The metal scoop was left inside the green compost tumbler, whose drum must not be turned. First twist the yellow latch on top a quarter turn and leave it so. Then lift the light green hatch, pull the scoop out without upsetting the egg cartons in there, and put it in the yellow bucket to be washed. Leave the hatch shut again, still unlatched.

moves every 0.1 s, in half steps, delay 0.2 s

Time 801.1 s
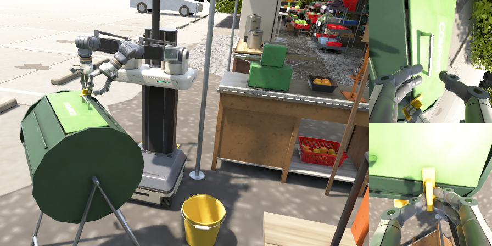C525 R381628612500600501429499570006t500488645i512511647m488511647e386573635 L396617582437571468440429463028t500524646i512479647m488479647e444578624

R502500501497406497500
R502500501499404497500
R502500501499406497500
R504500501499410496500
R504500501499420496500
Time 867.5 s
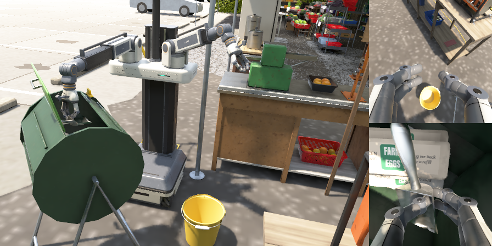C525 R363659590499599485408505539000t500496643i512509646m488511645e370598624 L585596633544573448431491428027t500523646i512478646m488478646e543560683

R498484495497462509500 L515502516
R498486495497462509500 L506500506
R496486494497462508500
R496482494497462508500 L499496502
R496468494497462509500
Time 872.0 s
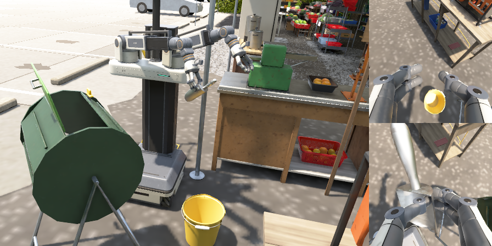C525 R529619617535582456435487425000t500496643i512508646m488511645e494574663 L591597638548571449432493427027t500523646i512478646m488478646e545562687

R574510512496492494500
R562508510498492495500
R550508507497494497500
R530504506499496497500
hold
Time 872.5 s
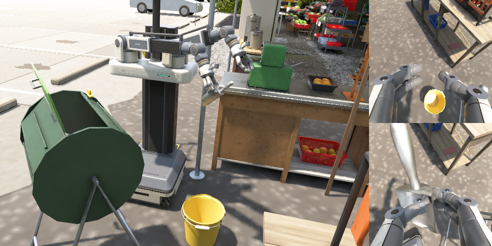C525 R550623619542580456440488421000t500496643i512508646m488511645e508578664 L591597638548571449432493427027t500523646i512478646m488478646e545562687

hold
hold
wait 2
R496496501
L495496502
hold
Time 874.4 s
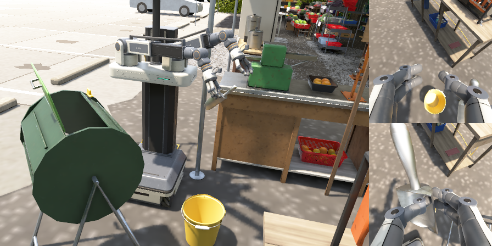C525 R552631619543579456441488420000t500496643i512508646m488511645e508587664 L591604638548571449432493427027t500523646i512478646m488478646e545570687

R497554501e500556500 L499554502e499558502
R497558501e502558501 L497558503e499560504
R499554502e502556501 L497554503e499556502
R499544502e502548501 L497546501e499550502
R499542502e502546501 L499544502e500548500
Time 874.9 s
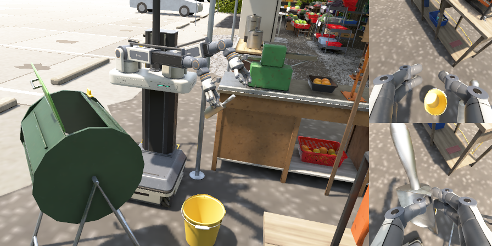C525 R552643619543579456441488420000t500496643i512508646m488511645e508598664 L591617638548571449432493427027t500523646i512478646m488478646e545581687

R497542501e500546500 L499544502e500548500
R497548501e500550500 L497548501e499552502
R497546501e500548500 L497546501e499550502
R497546501e500548500 L497546501e499550502
R497544501e500548500 L499544502e499550502
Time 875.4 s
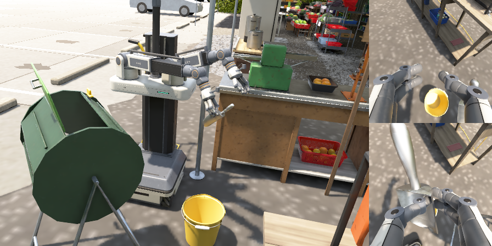C525 R552656619543579456441488420000t500496643i512508646m488511645e508611664 L591630638548571449432493427027t500523646i512478646m488478646e545594687

R497542501e502546501 L499542502e500548500
R499542502e502546501 L497542501e499548502
R499544502e502546501 L497544501e499550502
R499546502e502550501 L497548501e499552502
R497546501e500550500 L499548502e499552502
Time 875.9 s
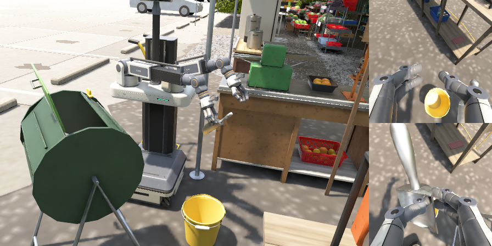C525 R552669619543579456440488421000t500496643i512508646m488511645e508623664 L591642638548571449432493427027t500523646i512478646m488478646e545606687

R497542501e500546500 L499544502e499548502
R497544501e500546500 L497542501e499548502
R499544502e502548501 L497544501e499548502
R499546502e502548501 L497546501e499550502
R499544502e502548501 L499546502e499550502
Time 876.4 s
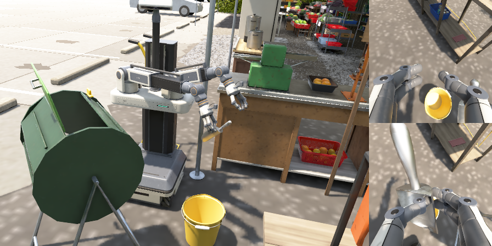C525 R552681619543579456441488420000t500496643i512508646m488511645e508635664 L591654638548571449432493427027t500523646i512478646m488478646e545619687

R497544501e500548500 L499544502e499548502
R497544501e500546500 L499544502e499548502
R497546501e500548500 L497546501e499550502
R499546502e502550501 L497548501e497552501
R499544502e502546501 L497544501e499548502
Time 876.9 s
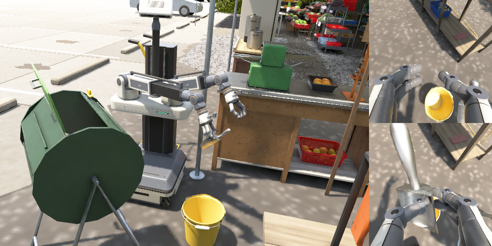C525 R552694619543579456441488420000t500496643i512508646m488511645e508648664 L591667638548571449432493427027t500523646i512478646m488478646e545631687

R499544502e502548501 L499544502e499550502
R497544501e500548500 L499544502e500548500
R498546499e500548500 L497546501e500550500
R498546499e500548500 L497546501e498550499
R497544501e500548500 L498544499e500548500
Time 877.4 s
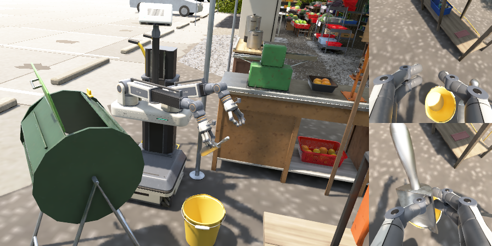C525 R552706620543579456441488420000t500496643i512508646m488511645e508661664 L591679638548571449432493427027t500523646i512478646m488478646e545644687

R499542502e499546502 L500542500e500548500
R499538502e502542501 L499538502e500544500
R499534502e502538501 L499534502e499540502
R497526501e502530501 L497528501e500534500
R498520499 L497520501
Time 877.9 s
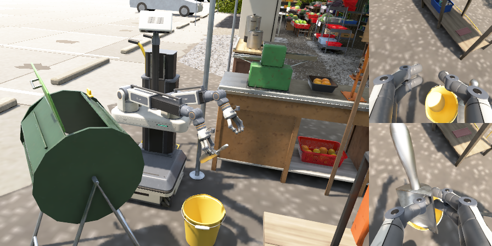C525 R552718619543579456441488420000t500496643i512508646m488511645e508673664 L591691638548571449432493427027t500523646i512478646m488478646e545656687

R498514499e500516500 L497514501e499516502
R499508502 L499508502
hold
hold
hold
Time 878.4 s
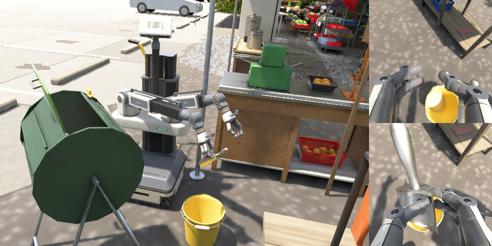C525 R552724619543579456441488420000t500496643i512508646m488511645e508678664 L591697638548571449432493427027t500523646i512478646m488478646e545662687

hold
R498502499e500504500 L497502501e500506500
R497508501e500512500 L497508501e500512500
R497518501e502520501 L500518500e500522500
R499524502 L500526500
R500534500e502536501 L499534502e499538502
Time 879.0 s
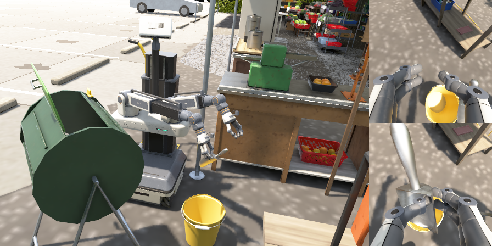C525 R552725619543579456441488420000t500496643i512508646m488511645e508679664 L591699638548571449432493427027t500523646i512478646m488478646e545663687

R500540500e502544501 L497540501e497544503
R497554501e500556500 L497552501e497556501
R497550501e499552502 L497550501e499554502
R497546501e500550500 L499548502e499552502
R499544502e502548501 L500546500e500550500
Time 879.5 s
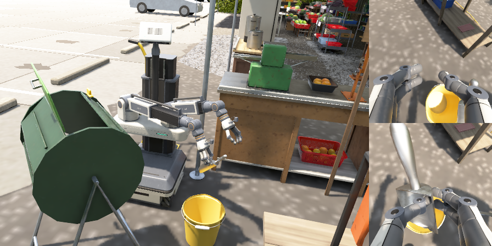C525 R552738619543579456441488420000t500496643i512508646m488511645e508692664 L591711638548571449432493427027t500523646i512478646m488478646e545676687

R499542502e502546501 L500544500e500548500
R500542500e502546501 L497542501e499548502
R500544500e500548500 L497546501e499550502
R497546501e500550500 L499546502e499550502
R497546501e499550502 L499546502e499550502
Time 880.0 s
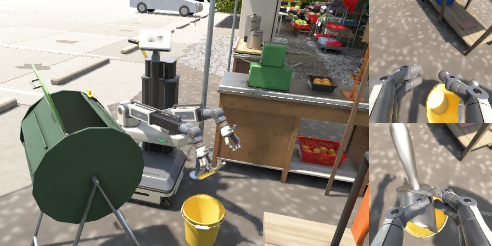C525 R552750619543579456441488420000t500496643i512508646m488511645e508705664 L591724638548571449432493427027t500523646i512478646m488478646e545688687

R499544502e500548500 L499544502e499550502
R500546500e502548501 L498546499e499550502
R499546502e502548501 L498546499e500550500
R498544499e500548500 L499544502e499550502
R497544501e500546500 L499544502e499548502
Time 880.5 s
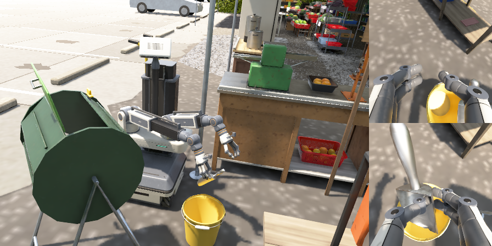C525 R552762619543579456441488420000t500496643i512508646m488511645e508715664 L591735638548571449432493427027t500523646i512478646m488478646e545698687

R500542500e500546500 L499544502e499548502
R499542502e502546501 L498544499e500548500
R499544502e502548501 L498544499e499548502
R497546501e500550500 L499546502e499550502
R500546500e500548500 L499546502e499550502
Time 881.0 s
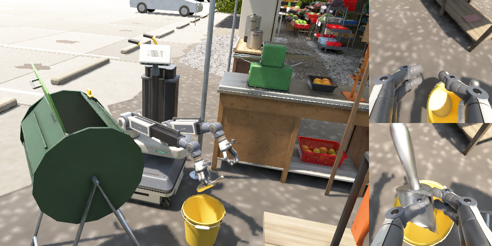C525 R552774619543579456441488420000t500496643i512508646m488511645e508727664 L591747638548571449432493427027t500523646i512478646m488478646e545711687

R500544500e500548500 L499546502e499550502
R500544500e502548501 L498544499e500548500
R497546501e500548500 L500544500e499548502
R497544501e500546500 L500542500e499548502
R500538500e500542500 L499538502e499544502
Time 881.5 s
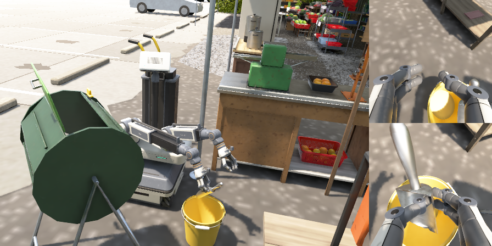C525 R552786619543579456441488420000t500496643i512508646m488511645e508740664 L591760638548571449432493427027t500523646i512478646m488478646e545723687

R500528500e502532501 L497530501e499536502
R500518500 L497520501
R499510502 L500510500
L500502500
hold
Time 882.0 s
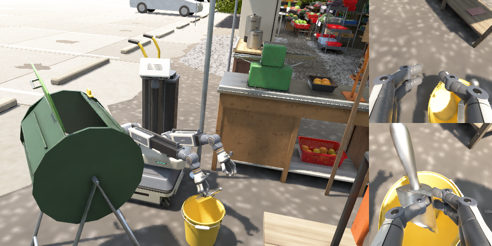C525 R552795619543579456441488420000t500496643i512508646m488511645e508750664 L591768638548571449432493427027t500523646i512478646m488478646e545733687

hold
hold
R497520501
R497546503501500503500
R495570502
R496580505503500503500
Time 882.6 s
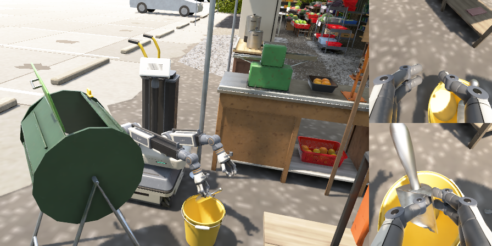C525 R552797620543579456441488420000t500496643i512508646m488511645e508751664 L591769638548571449432493427027t500523646i512478646m488478646e545733687

R494588504503500503500
R496592505503498503500
R496592505503498503500
R496592505503500503500
R496592505501500503500
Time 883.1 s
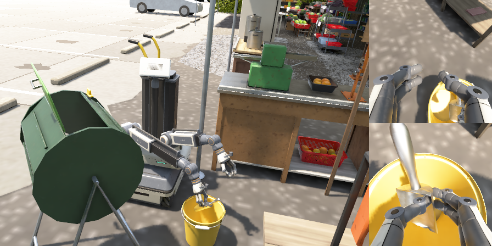C525 R551821621541582459442488420000t500496643i512508646m488511645e509772663 L591769638548571449432493427027t500523646i512478646m488478646e545733687

R497590503501500503500
R497584503
R497576501
R497568501
R497560501
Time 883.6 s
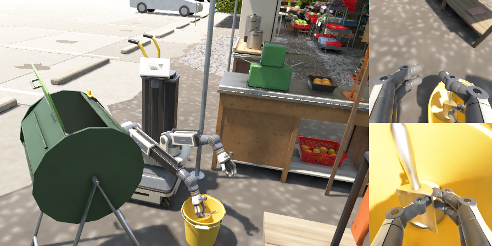C525 R550842621539583460442488420000t500496643i512508646m488511645e509788663 L591769638548571449432493427027t500523646i512478646m488478646e545733687

R499550502
R500540500
R500530500
R497524501
R499512502
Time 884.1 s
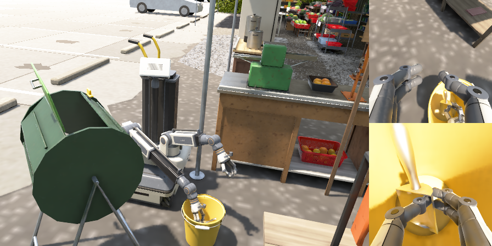C525 R550859621539583460442488420000t500496643i512508646m488511645e509803663 L591769638548571449432493427027t500523646i512478646m488478646e545733687

hold
R500496500
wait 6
Rt500520488i500477487m500482492
Rt500515492i500481490m500486494
Rt500509496i500486493m500491497
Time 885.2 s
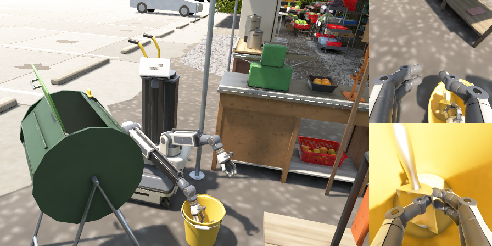C525 R550861621539583460442488420000t500496643i512508646m488511645e509804663 L591769638548571449432493427027t500523646i512478646m488478646e545733687

Rt500504499i500491496m500496499
Rt500502500i500494498m500498500
Rt500501500i500497499m500499500
Ri500499500
Rt500501499m500499500
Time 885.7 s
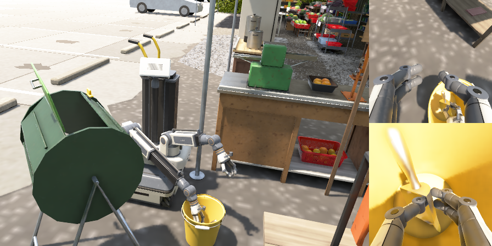C525 R550861621539583460442488420000t500493645i512507645m488512646e509804663 L591769638548571449432493427027t500523646i512478646m488478646e545733687

Ri500500499
Rt500501500i500499500m500499500
Rt500499500i500501500m500501500
Rt500498500i500502500m500502500
Rt500497500i500504500m500504500
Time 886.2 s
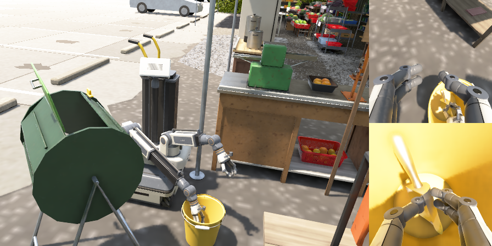C525 R550861621539583460442488420002t500491646i512508645m488512647e509804663 L591769638548571449432493427027t500523646i512478646m488478646e545733687

R500498500t500489500i500510501m500510500
Rt500486500i500513501m500512500
Rm500507500
hold
Ri500503500
